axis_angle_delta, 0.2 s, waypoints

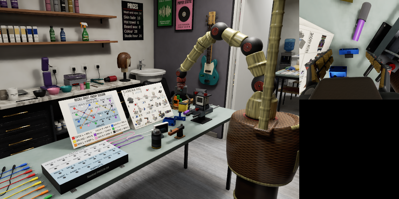R 626 -87 97, 0 -1 -100, -92 -39 1, 110. Base. Camera -240 1340 629, 61 -74 -27, -77 -64 -1

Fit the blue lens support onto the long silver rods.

position: 0.1 0.1 -1.3
base: 0.0 -0.1 0.0
